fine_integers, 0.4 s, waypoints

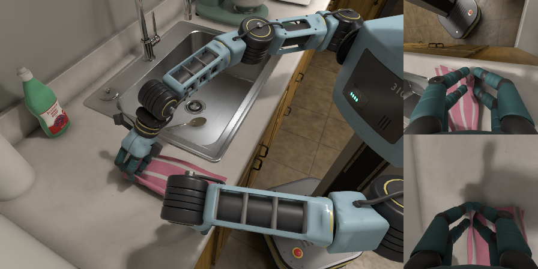R 731 -67 200, 49 15 -86, -63 -62 -46, 0, tips 19 -2 130, 19 9 130, -19 8 133, -19 -8 133. L 570 89 197, -26 -26 -93, 66 65 -37, 5, tips 18 12 131, 19 -9 131, -19 -13 131, -19 9 131. Camera 652 325 775, -18 -61 -77, -96 29 0
73147,-6750,20017,-24911,11274,-5666,0,1890,-228,13019,1857,892,13040,-1857,768,13329,-1857,-813,13310,56991,8935,19667,-11344,-27264,5254,502,1845,1181,13073,1857,-942,13098,-1857,-1290,13051,-1857,875,13070

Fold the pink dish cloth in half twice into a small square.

73197,-6814,19994,-24912,11273,-5671,0,1890,518,12671,1857,-379,12444,-1857,-1316,12296,-1857,1273,12280,57000,8895,19746,-11343,-27264,5253,2948,1843,2300,13129,1857,-2277,13093,-1857,-2369,13066,-1857,2318,13111
